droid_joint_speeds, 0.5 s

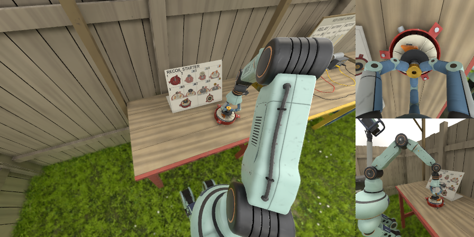R joints 34 35 92 7 45 166, 435 -304 880, 1 -1 -100, -91 42 -1, 24, tips 0 -22 132, 17 9 132, -18 8 132. Torso joints 253. Base. Camera 43 187 1492, 56 -19 -81, -32 -95 0

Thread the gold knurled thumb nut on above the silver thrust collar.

[0.00, 0.00, -0.01, 0.00, 0.01, -1.57, 0.76, 0.000, -0.017, 0.005, 0.017, 0.010, 0.004, -0.017, 0.011, 0.005, 0.000, 0.000, 0.000, 0.000]
